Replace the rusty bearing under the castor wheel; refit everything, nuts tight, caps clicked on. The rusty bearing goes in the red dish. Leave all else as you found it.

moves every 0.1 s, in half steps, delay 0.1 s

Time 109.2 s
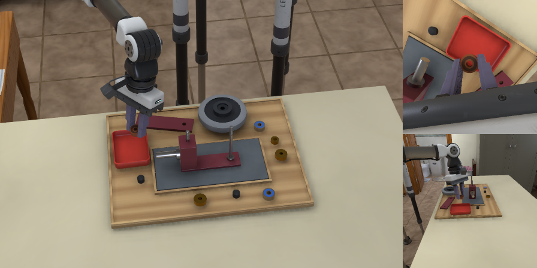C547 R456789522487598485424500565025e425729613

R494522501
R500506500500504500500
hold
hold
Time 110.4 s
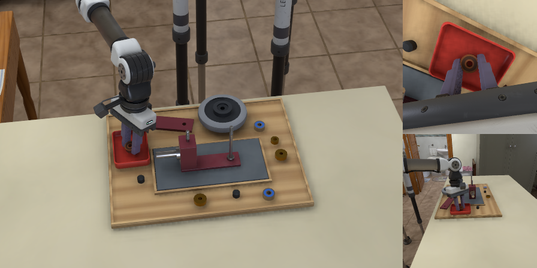C547 R453802522488599488430500571025e425735612

hold
hold
hold
hold
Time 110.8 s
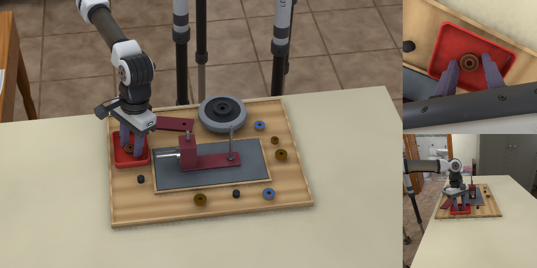C547 R454803522488599488430500571038e425736612

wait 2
R500480500
R502452500500498500504
R511414493500494500500e505466495
R526390488501492498500
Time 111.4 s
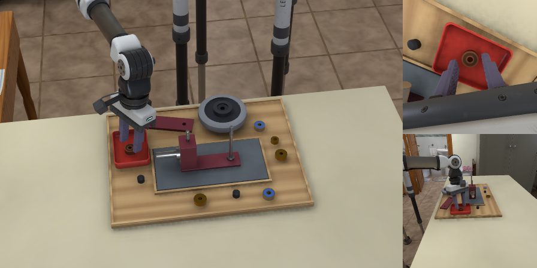C547 R454797522488599488429500571038e425734612

R554382475503488497500
R580392464505484497500
R606414454505480497500
R619436447505482495500
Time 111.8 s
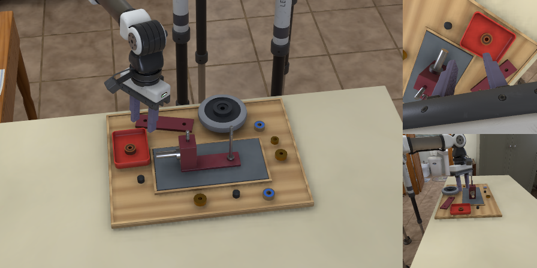C547 R466774517491599489423500564042e428724605

R631458444505482495500
R634476441505482497500
R636494441503482497500
R634510441503482497500
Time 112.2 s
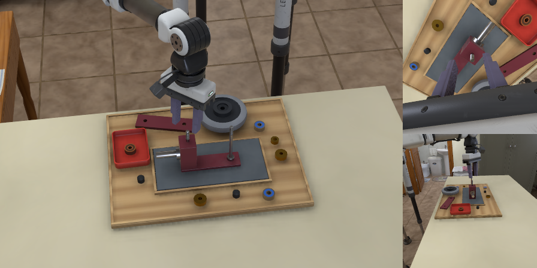C547 R492767506495600492415500553042e440718586

R631528444505482497500
R629544444505482497500
R621564448503482497500
R608580453503482497500
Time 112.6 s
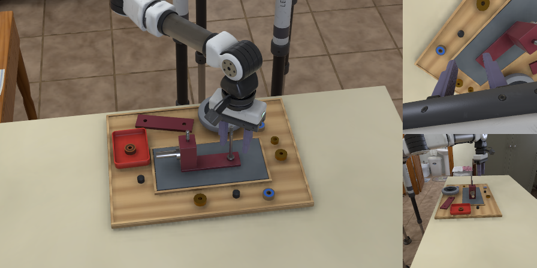C547 R518773495498600496409500542042e457721567

R584596463503482497500
R559604473503482497500
R532588486503484497500
R513560495504488499500e514544488
